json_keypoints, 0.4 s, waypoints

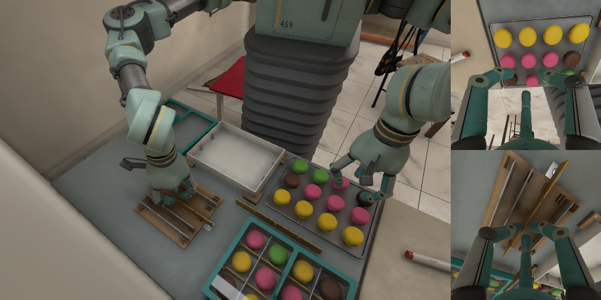R 585 -162 50, 0 0 -100, -98 20 0, 17, tips 0 -17 146, 14 8 146, -14 8 147. L 435 223 119, 0 0 -100, 25 -97 0, 47, tips 0 32 147, 27 -16 147, -28 -16 147. Base. Camera 801 77 553, -60 -28 -75, -40 92 -2
{"right": {"points": [585.4, -162.0, 170.0, 603.3, -165.8, 50.0, 567.4, -158.5, 50.0], "thumb": [0.0, -16.8, 146.5], "index": [13.7, 7.7, 146.5], "middle": [-14.2, 8.2, 146.7]}, "left": {"points": [435.2, 223.5, 239.0, 443.8, 190.7, 119.1, 426.7, 255.7, 118.9], "thumb": [0.0, 31.5, 147.0], "index": [27.3, -15.6, 146.5], "middle": [-27.7, -15.6, 146.7]}, "base": [0.0, 0.0, 0.000]}

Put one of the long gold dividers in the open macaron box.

{"right": {"points": [584.3, -162.8, 150.1, 602.5, -166.7, 30.1, 566.2, -159.1, 30.1], "thumb": [0.0, -16.8, 146.8], "index": [14.0, 7.9, 146.6], "middle": [-14.5, 8.5, 146.8]}, "left": {"points": [435.5, 223.7, 239.1, 444.2, 190.7, 119.2, 426.9, 255.9, 119.0], "thumb": [0.0, 32.7, 146.0], "index": [27.8, -15.7, 146.7], "middle": [-28.1, -15.7, 146.8]}, "base": [-0.5, 0.8, 0.000]}
